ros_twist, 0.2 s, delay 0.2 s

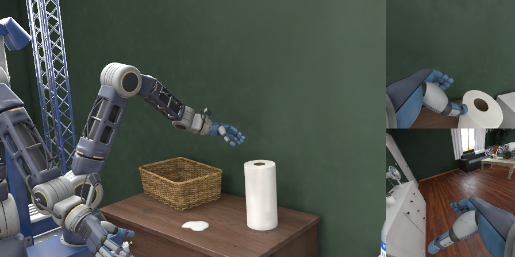R 639 -16 249, 47 71 -53, 77 -62 -16, 81, tips 13 -10 103, 18 89 104, 3 90 105, -11 90 102. L 374 697 305, 78 14 -61, 14 -99 -6, 54, tips 13 -6 104, 18 -73 105, 3 -73 105, -10 -74 102. Camera 1367 -532 669, -69 70 -19, 72 69 -7

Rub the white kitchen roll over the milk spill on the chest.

right_twist: {linear: {x: 0.000, y: 0.000, z: 0.000}, angular: {x: 0.00, y: 0.00, z: 0.00}}
right_gripper: {position: 0.081}
right_thumb: {thumb_x: 0.000, thumb_y: 0.000, thumb_z: 0.000}
right_index: {index_x: 0.000, index_y: 0.000, index_z: 0.000}
right_middle: {middle_x: 0.000, middle_y: 0.000, middle_z: 0.000}
right_ring: {ring_x: 0.000, ring_y: 0.000, ring_z: 0.000}
left_twist: {linear: {x: 0.050, y: 0.047, z: -0.011}, angular: {x: -0.05, y: -0.10, z: -0.10}}
left_gripper: {position: 0.055}
left_thumb: {thumb_x: 0.000, thumb_y: 0.000, thumb_z: 0.000}
left_index: {index_x: 0.000, index_y: 0.000, index_z: 0.000}
left_middle: {middle_x: 0.000, middle_y: 0.000, middle_z: 0.000}
left_ring: {ring_x: 0.000, ring_y: 0.000, ring_z: 0.000}
